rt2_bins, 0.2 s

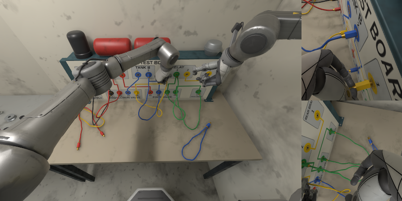R 555 -204 402, 44 71 -55, 0 -62 -79, 10, tips 17 32 122, 18 69 123, 7 47 80, -11 43 71. L 743 -115 249, 45 -55 -71, 6 -77 64, 0, tips 18 -43 121, 19 -60 123, 7 -48 68, -11 -45 61. Base. Head -1 47. Camera 136 -4 704, 68 -1 -73, -1 -100 0

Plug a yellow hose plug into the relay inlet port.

0 128 128 128 128 128 128 230 128 128 128 128 128 128 128 128 128 128 128 128 130 128 130 128 128 128 255 128 128 127 128 128 128 128 128 128 127 127 127 128 128 128 128 128
